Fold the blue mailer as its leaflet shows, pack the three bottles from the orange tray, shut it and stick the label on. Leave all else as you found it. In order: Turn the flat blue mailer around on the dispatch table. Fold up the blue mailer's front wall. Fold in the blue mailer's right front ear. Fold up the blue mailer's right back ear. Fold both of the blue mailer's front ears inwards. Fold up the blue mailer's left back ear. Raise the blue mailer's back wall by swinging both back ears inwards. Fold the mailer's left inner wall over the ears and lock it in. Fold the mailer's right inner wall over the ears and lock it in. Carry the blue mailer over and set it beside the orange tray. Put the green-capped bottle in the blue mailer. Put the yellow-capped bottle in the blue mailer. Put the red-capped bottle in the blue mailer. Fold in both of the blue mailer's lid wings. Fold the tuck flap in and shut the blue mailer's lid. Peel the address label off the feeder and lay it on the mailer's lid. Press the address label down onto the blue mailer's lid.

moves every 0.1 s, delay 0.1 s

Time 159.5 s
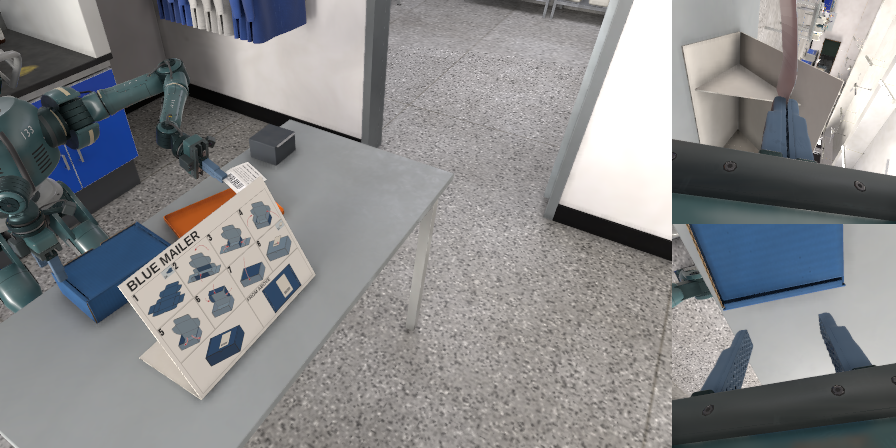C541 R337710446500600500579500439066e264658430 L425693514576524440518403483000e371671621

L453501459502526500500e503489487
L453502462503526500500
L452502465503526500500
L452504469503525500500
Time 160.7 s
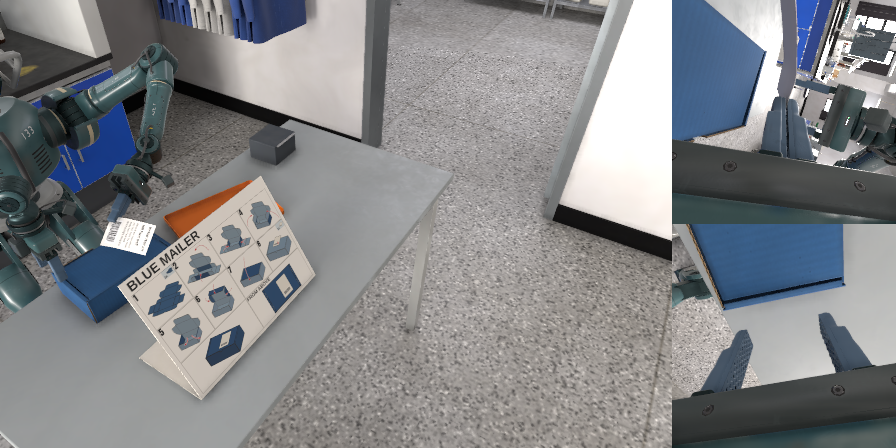C541 R337710446500600500579500439066e264658430 L360698477471536411484407468000e371650595

L466505506504524502500e504505484
L480503505503515502500
L493501502
hold
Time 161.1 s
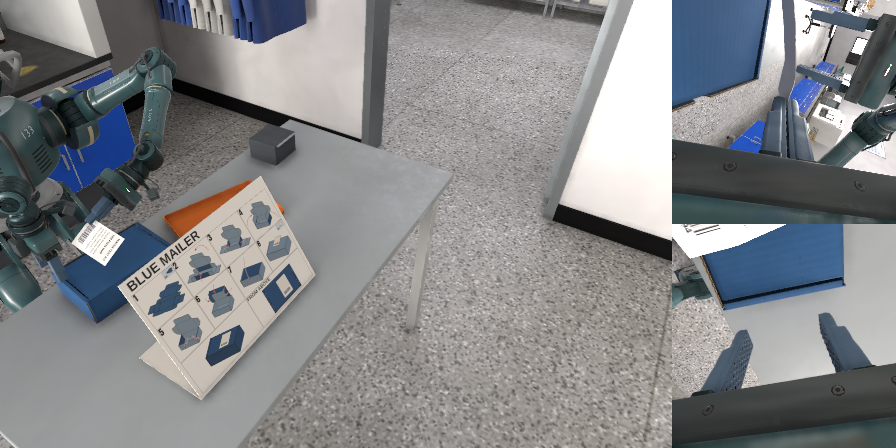C541 R337710446500600500579500439066e264658430 L347700479445539426476408469000e372650588

hold
R512505514 L499519497500501500500e509518497
R523510529500501500500 L498536495
R528513535 L501533498
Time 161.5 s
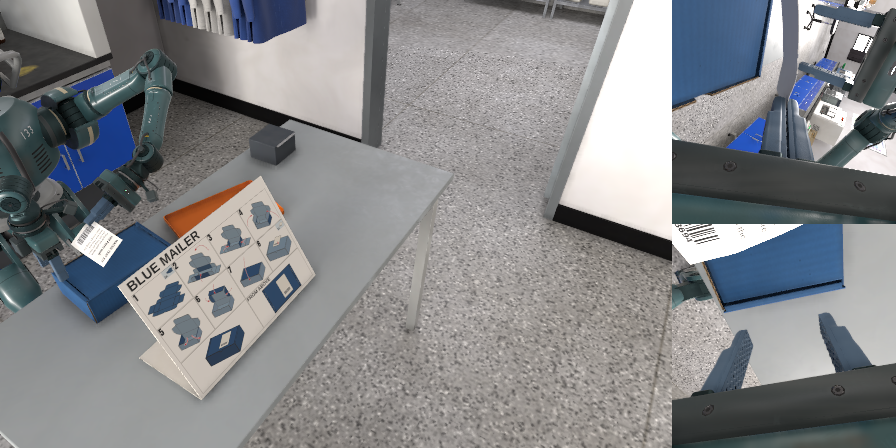C541 R339711448500600500579500439066e266658431 L345704479443540428476408469000e374654588

R525511533 L501522502
R514506520 L501516504
R505502506 L502514504
L501509502
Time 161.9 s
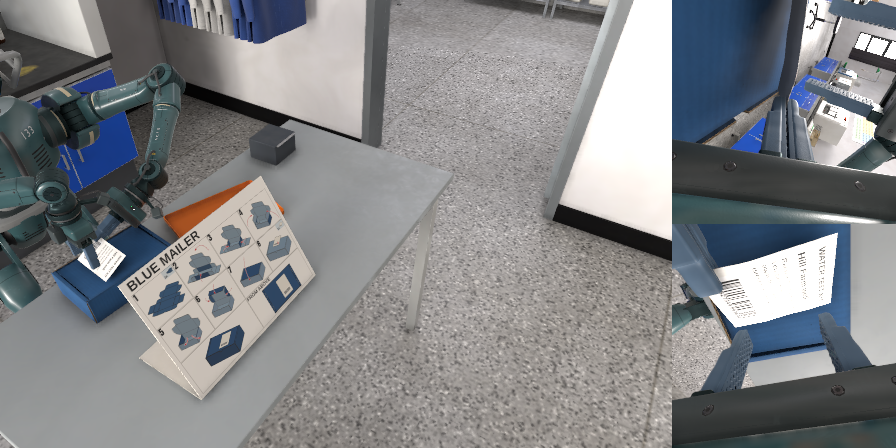C541 R349715461500600499579500438066e278659438 L346715479443539428476408469000e377662586

hold
hold
hold
R500510500500501500500 L503500500
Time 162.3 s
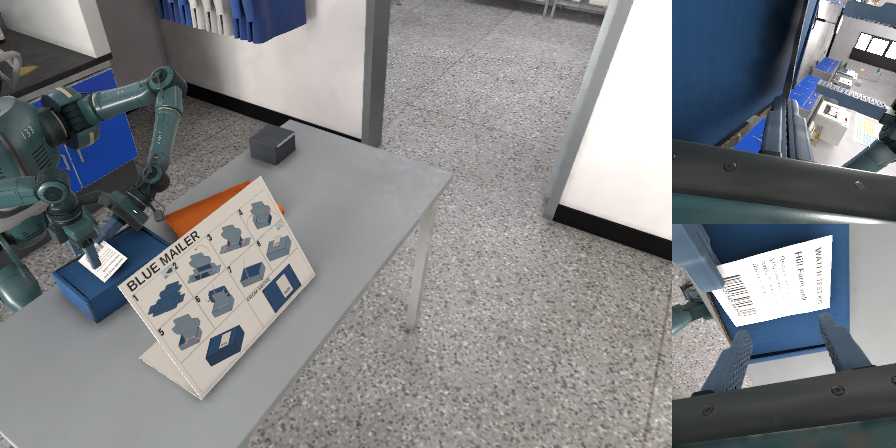C541 R349715460500600500579500438066e278659438 L346717479443539428476408469000e378663587

R500519501500502500500 L505500499500500500518
R499521500 L504500499
R500518500
R500516500 L500501500
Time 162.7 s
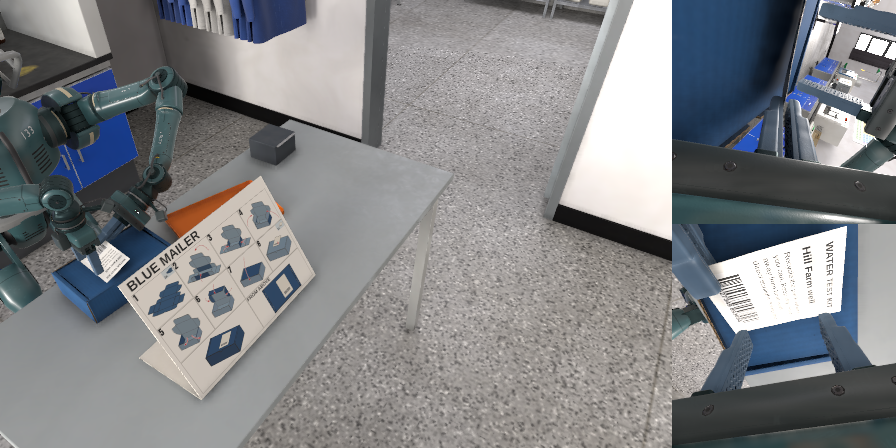C541 R349721461500600500577500437066e278662437 L348717479443539428476408469008e378663586

R500513500 L500502500
R500507500
L499500501
L496500503
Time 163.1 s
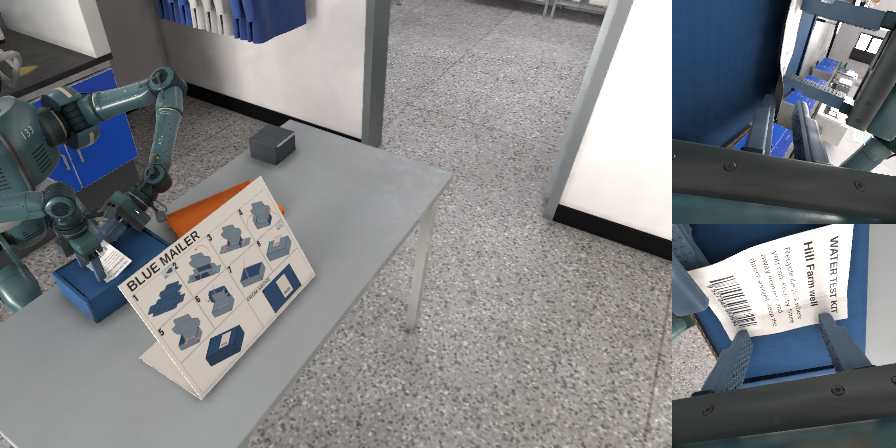C541 R349726461501600499577499437066e278664436 L348718479443539428476408469018e378664586

L493500506
L491500507
L490500507
L490500507
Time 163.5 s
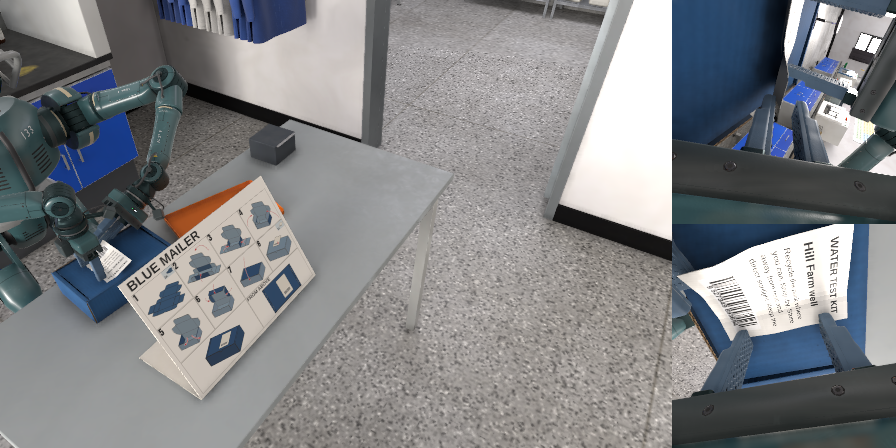C541 R349726461501600499577498437066e278664436 L345718481443539428476408469018e378663589

L491501507
L495501504
L499500501
hold
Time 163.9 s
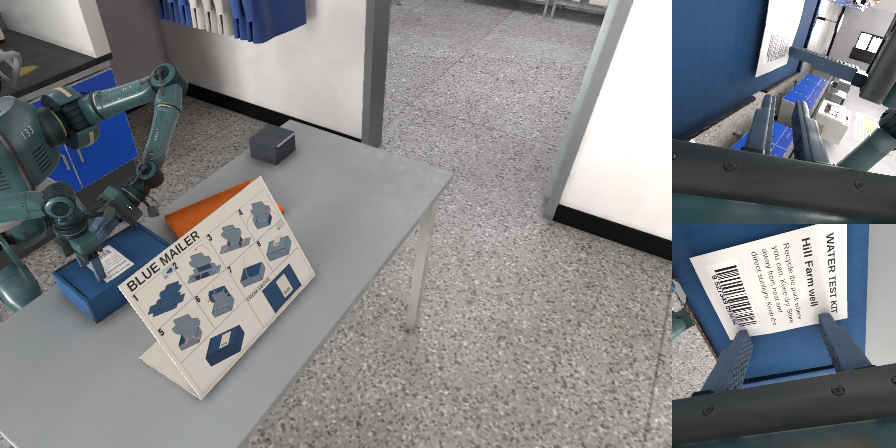C541 R349726461501600499577498437066e278664436 L341718484443539428476408469018e377663591

hold
R501498501501501502500 L515490508
R504491503501502502500 L530479517501500499500e495493524
R510489510 L534474521504500497500e493492527
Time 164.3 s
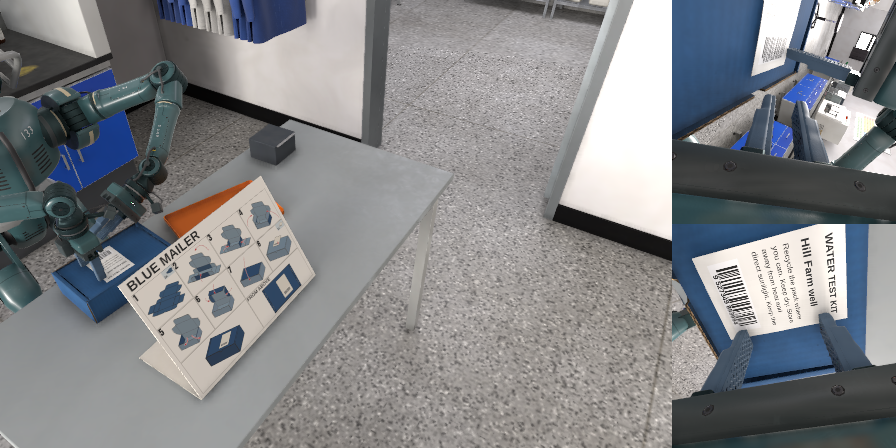C541 R349725461500600500577500436066e278664437 L346715487443539428476408469018e377662593

R515493518 L533474522507500495500e492491523
R518499522 L532475522509500493500e492491519
R518503522 L533475522510500492500e493493515
R512510515 L533475522511500492500e495496511
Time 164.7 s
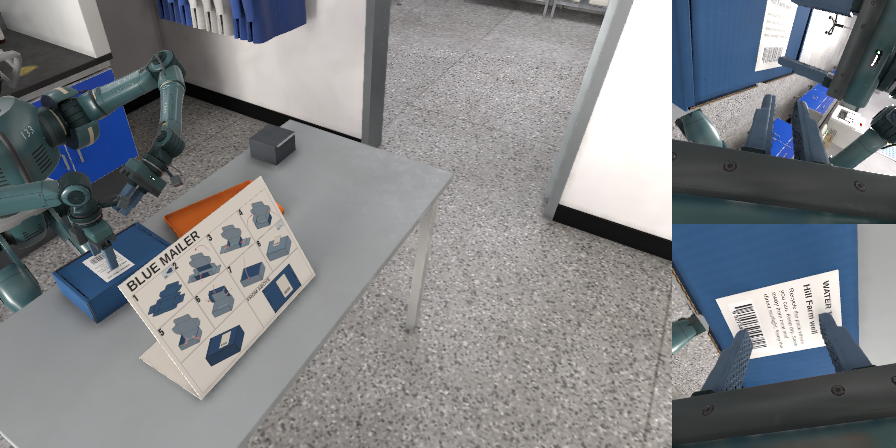C541 R356723469499600500576500435066e285663443 L360703496447552433468414460018e374659604

R505515506 L530477521511500493500e498500507
R501511501 L519486513507500496500
hold
R499499499 L501501499
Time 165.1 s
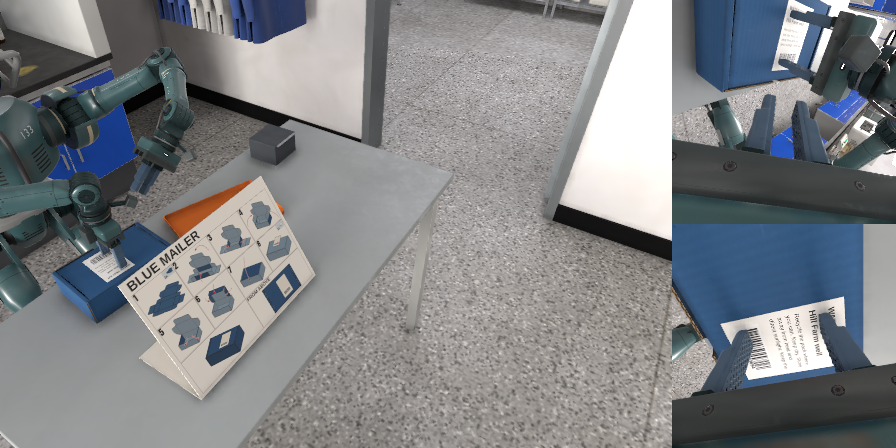C541 R358726471501600499576499435066e289665446 L371695503452564440461423449018e372658607

R497492498501500501460
R495490495501500500460
R494493494501500500460
R496498494500500500460
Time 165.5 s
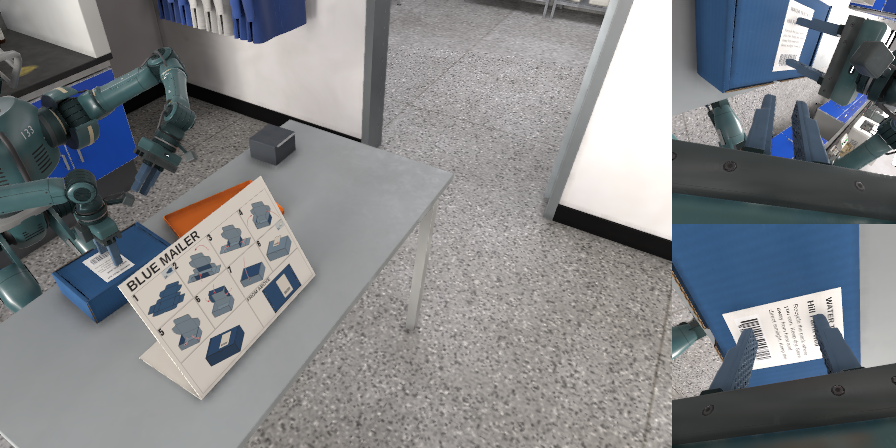C541 R357723470500600500576500435051e287663445 L371695503452564440461423450018e372658607

R497501495500500500460
R497502496500500500462
R497503497
R497503497
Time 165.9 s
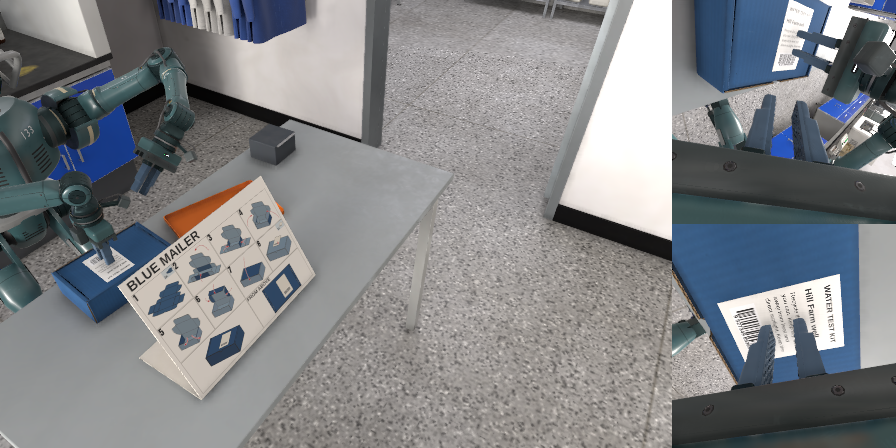C541 R356723468500600500576500435015e285663443 L371695503452564440461423450018e372658607

R497503497
R498507498e499500499
R500511499e501502500
R500508500
